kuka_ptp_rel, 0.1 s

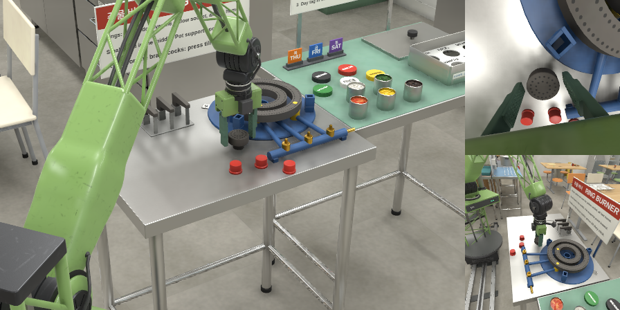R joints 3 45 98 0 37 -54, 891 -42 828, 0 0 -100, 78 -62 0, 72. Torso joints 577. Base. Camera -737 -646 1842, 80 30 -52, 36 -93 0

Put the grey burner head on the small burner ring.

PTP_REL {A1 0.00, A2 0.12, A3 -0.16, A4 -0.25, A5 0.22, A6 0.17}
GRIP(32.4)
